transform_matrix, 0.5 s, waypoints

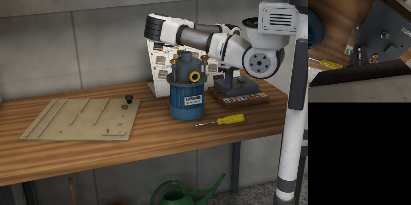R 449 -343 79, 0 0 -100, -13 -99 0, 8. Base. Camera 10 1050 663, 46 -79 -41, -88 -48 -5
matrix: 0.991 -0.131 -0.005 0.449 -0.131 -0.991 -0.004 -0.343 -0.004 0.005 -1.000 0.079; gripper: 0.008
base: 0.000 0.000 0.000

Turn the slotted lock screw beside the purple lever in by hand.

matrix: 0.316 -0.949 -0.001 0.450 -0.949 -0.316 0.000 -0.343 0.000 0.001 -1.000 0.079; gripper: 0.000
